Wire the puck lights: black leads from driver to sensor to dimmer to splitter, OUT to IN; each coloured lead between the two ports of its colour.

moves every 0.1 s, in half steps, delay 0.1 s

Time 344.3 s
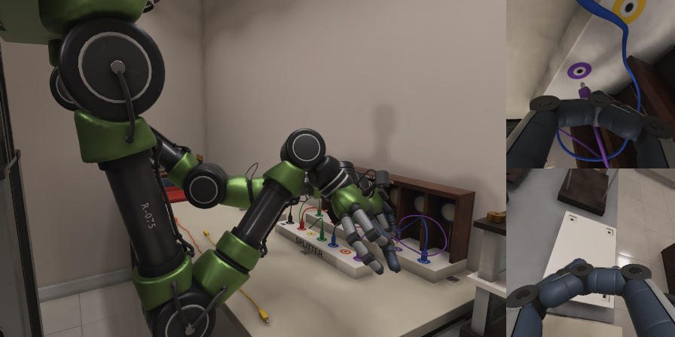C511 R554560372532557424430460440000t500489646i512478597m488525646e470581373 L598587469557582499548468582000t500508644i512521597m488488643e471550457

L497516503
L499516502501498496500
L499516502
L498516500
L496516501
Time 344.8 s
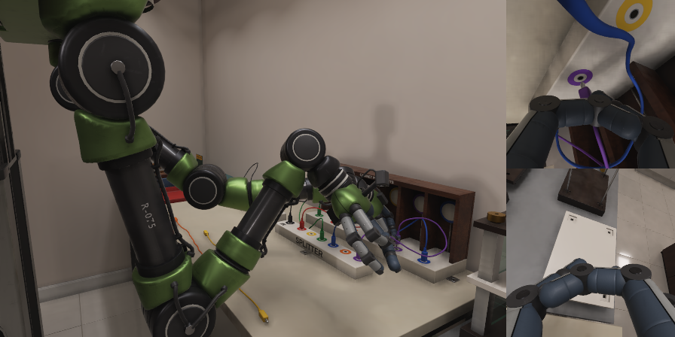C511 R554560372532557424430460440000t500489646i512478597m488525646e470581373 L598590469559581499547467582000t500508644i512521597m488488643e470550457

L496516501500504500500
L499516502500524500500
L499516506500536500500
L497516503500514500500
L496514499500486500500
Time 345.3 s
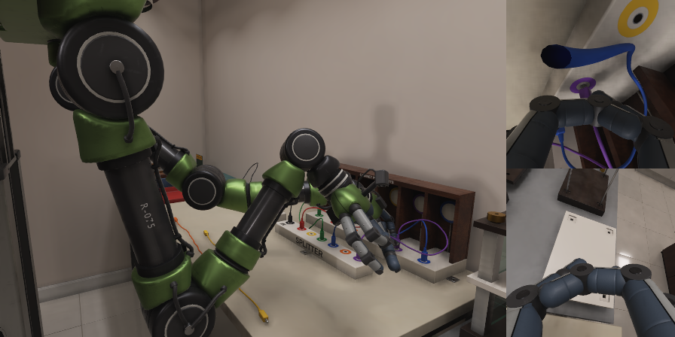C511 R554560372532557425430460440000t500489646i512478597m488525646e470581373 L598592469559581494555467577000t500508644i512521597m488488643e469551459

L498514499500494502500
L500510502500516502500
L499510502500506502500
L496508499500480500500
L495508497500472500500
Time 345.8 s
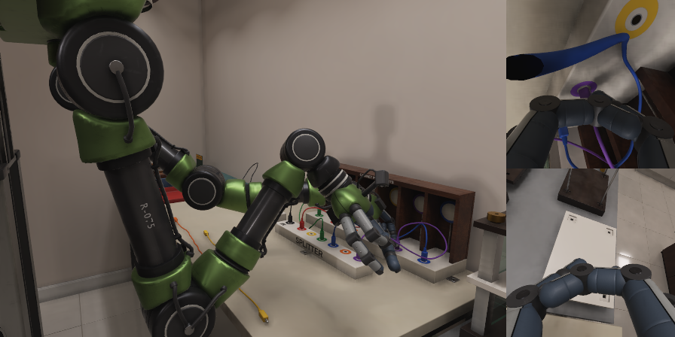C511 R554560372532557425430460440000t500489646i512478597m488525646e470581373 L598593470558581492557467575000t500508644i512521597m488488643e469552460

hold
L498506499
hold
hold
L498512500
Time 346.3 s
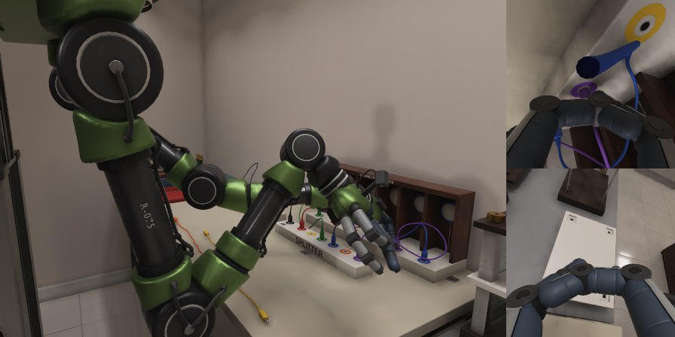C511 R554560372532557424430460440000t500489646i512478597m488525646e470581373 L598594469559581499547467582000t500508644i512521597m488488642e470550458

L498514500
L498516500
L498514500
L498506500500498502500
L498496500
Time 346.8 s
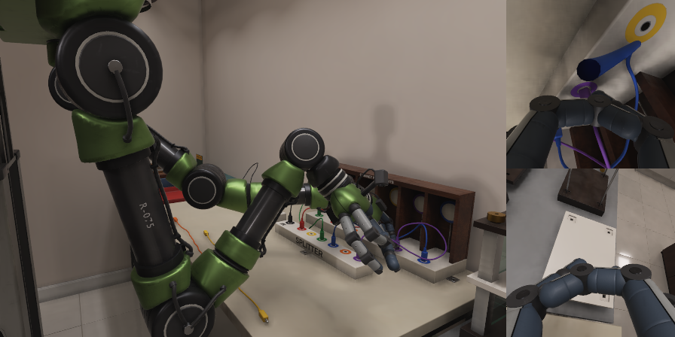C511 R554560372532557424430460440000t500489646i512478597m488525646e470581373 L598594469560580499547467582000t500508644i512521597m488488642e470550458

hold
L498496499
hold
hold
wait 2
Lt500506503m500488499
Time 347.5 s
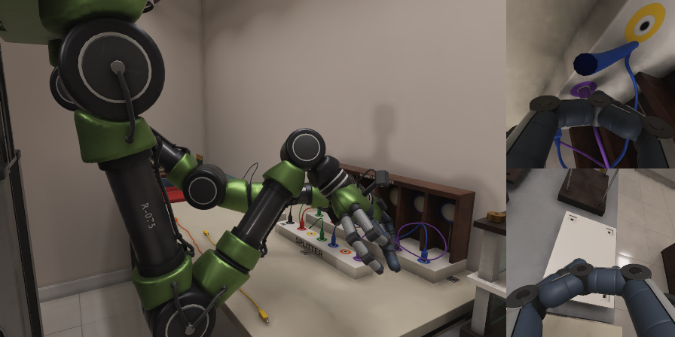C511 R554560372532557424430460440000t500489646i512478597m488525646e470581373 L598593469559581499547467582000t500508644i512521597m488488642e470550457

Lt500508504m500490497
Lt500511505m500490497
Lt500507502m500487498
Lt500499499m500493503
L497498503t500494497m500499504
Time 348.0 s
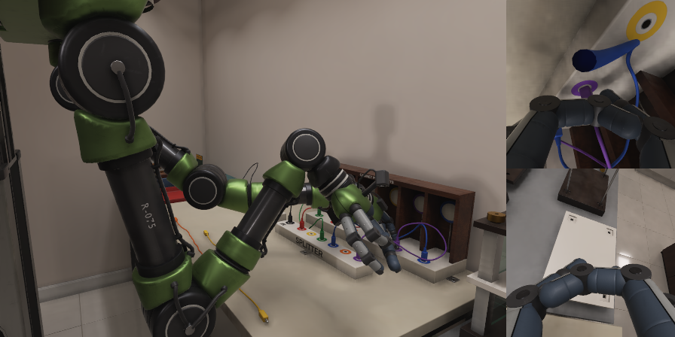C511 R554560372532557424430460440000t500489646i512478597m488525646e470581373 L598593469559581499547467582002t500518648i512521597m488475639e470550457

Lm500504504
Lm500503504
Lm500501503
Lt500499500
Lm500500501
hold
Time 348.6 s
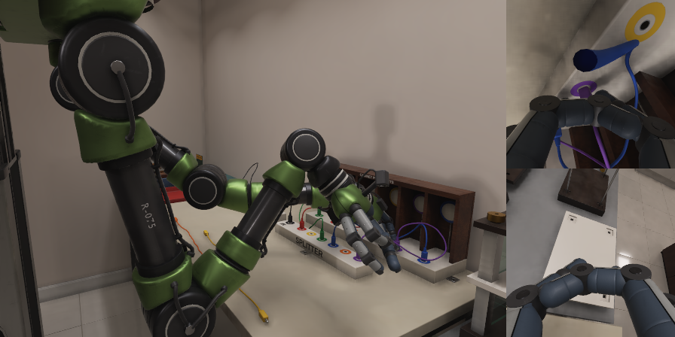C511 R554560372532557424430460440000t500489646i512478597m488525646e470581373 L598593469559581499547467582000t500511646i512521597m488475646e470550457

hold
L481478505
L465454509
L453414509
L450382508
L452360506
L450358504503502503500
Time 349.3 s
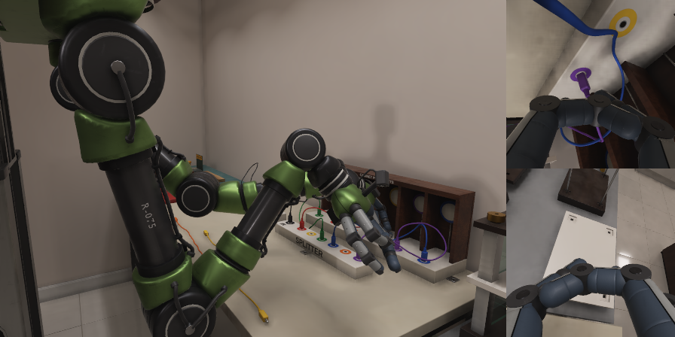C511 R554560372532557424430460440000t500489646i512478597m488525646e470581373 L592582471559581500546467582000t500511646i512521597m488475646e465556458

L432372506511502512500
L408394510522504521500
L384426514528506530500
L370454517533508535500
L365478519534508539500
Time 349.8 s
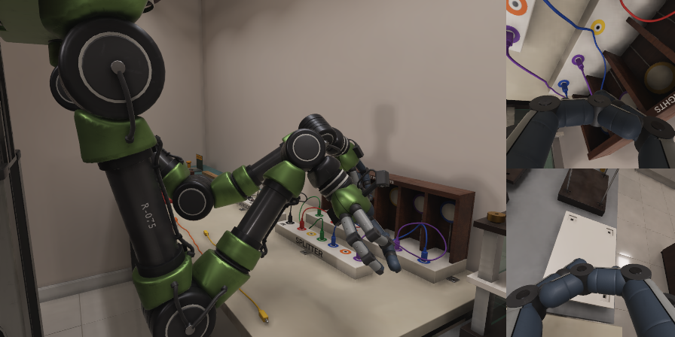C511 R554560372532557424430460440000t500489646i512478597m488525646e470581373 L576557472551586507551463578000t500511646i512521597m488475646e463558457

L365492521535510543500
L367500522536510547500
L370506525537512549500
L373512527535514549500
L375516528533516552500
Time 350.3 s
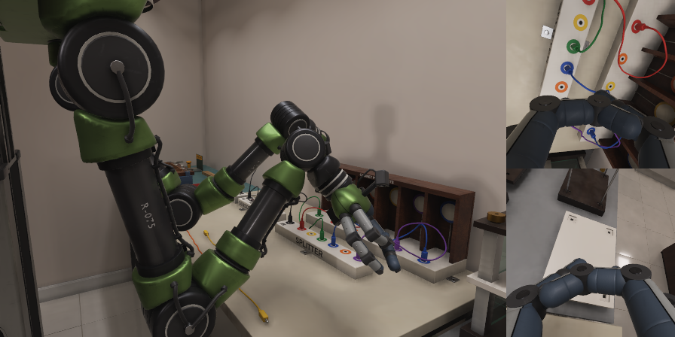C511 R554560372532557424430460440000t500489646i512478597m488525646e470581373 L548555477525593527568463564000t500511646i512521597m488475646e455564455

L378520532531516552500
L379526534530518555500
L381530535528520555500
L381532537526520555500
L381534537523522554500
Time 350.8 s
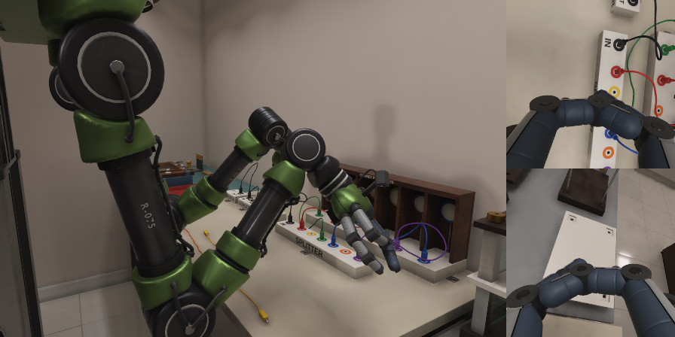C511 R554560372532557424430460440000t500489646i512478597m488525646e470581373 L521559484495588546586480547000t500511646i512521597m488475646e445571455

L379534538521522553500
L380536540519524551500
L378536540517524552500
L376542540514524550500
L376550540512524549500
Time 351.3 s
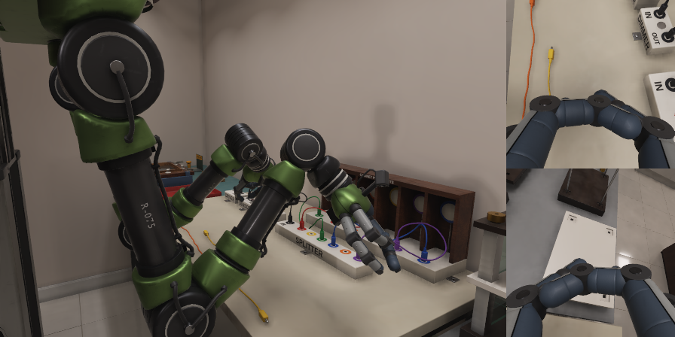C511 R554560372532557424430460440000t500489646i512478597m488525646e470581373 L496566493473574562595510530000t500511646i512521597m488475646e427579457

L385568542511524545500
L395584542509522539500
L418594536507516527500
L441594529502508516500
L466582521
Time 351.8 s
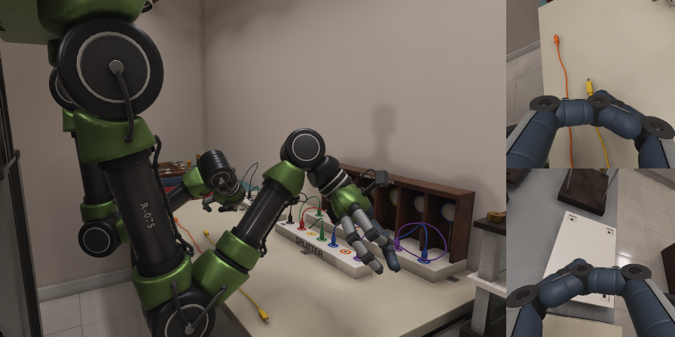C511 R554560372532557424430460440000t500489646i512478597m488525646e470581373 L471583502464558573591538515000t500511646i512521597m488475646e396583459

L483566514
L494542508
L497520503
hold
hold
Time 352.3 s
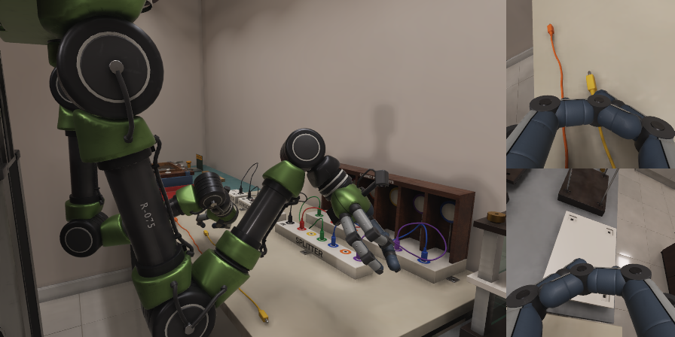C511 R554560372532557424430460440000t500489646i512478597m488525646e470581373 L468594505463557573590540515000t500511646i512521597m488475646e391583459

hold
L497502505
L493506514
L489512523500502500500
L485518530
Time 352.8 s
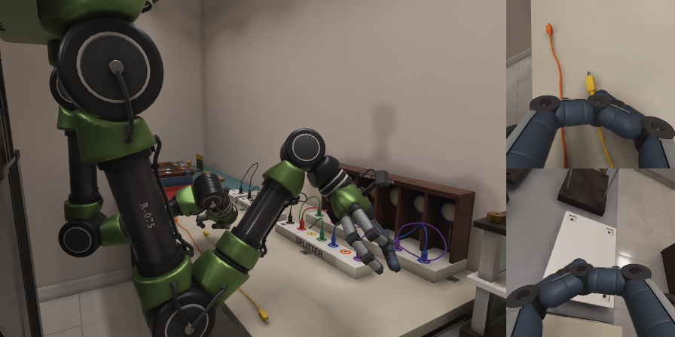C511 R554560372532557424430460440000t500489646i512478597m488525646e470581373 L467595506463557573591540515000t500511646i512521597m488475646e390583459

L485524532502502500500
L485528532
L488528528
L491528521
L495524512
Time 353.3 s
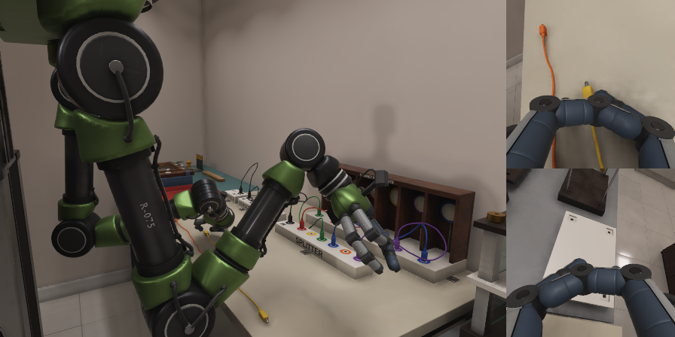C511 R554560372532557424430460440000t500489646i512478597m488525646e470581373 L465600513464557574591540514000t500511646i512521597m488475646e386582458

L495520505
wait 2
L498504499
Lt500502500
Lt500503501
Lt500505501
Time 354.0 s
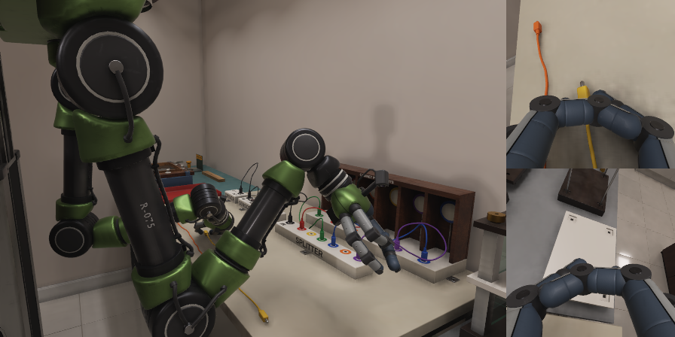C511 R554560372532557424430460440000t500489646i512478597m488525646e470581373 L465603514464557574591539514000t500509645i512521597m488475646e385582457

Lt500503501m500514500
Lt500502501m500523492
Lt500501501m500523491
Lt500491496m500522489
Lt500482491m500521488
hold
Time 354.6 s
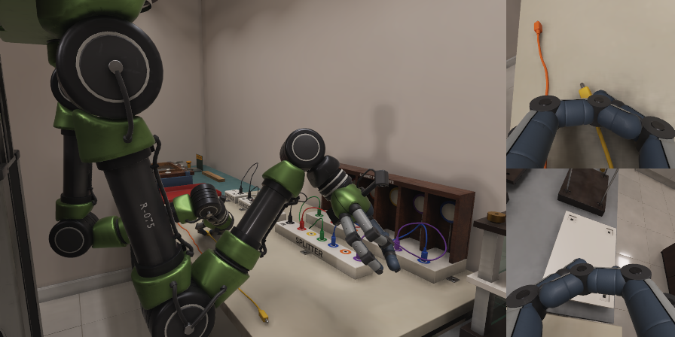C511 R554560372532557424430460440000t500489646i512478597m488525646e470581373 L464603514464557574591539514000t500510645i512521597m488489643e385582457

Lt500483492m500521488
Lm500522488
Lt500485493
hold
hold
L500474498
